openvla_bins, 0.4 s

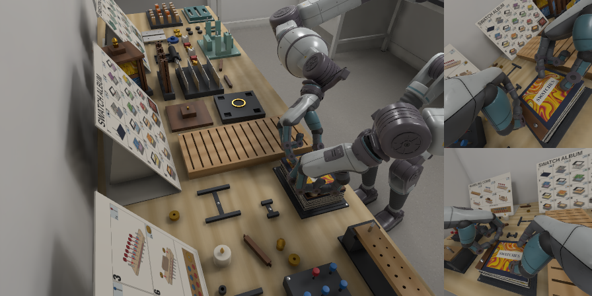R 220 22 832, 20 98 -3, -96 19 -21, 26, tips 24 26 153, 22 90 154, 9 54 91. L 219 109 753, 0 74 68, 100 7 -7, 7, tips 25 -37 132, 27 -77 134, 9 -54 90. Base. Camera 650, -1 -74 -67

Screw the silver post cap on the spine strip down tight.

128 128 128 128 128 128 56 128 128 128 128 128 128 128 128 128 126 128 129 126 189 184 0 128 125 127 128 131 128 128 128 124 128 128 128
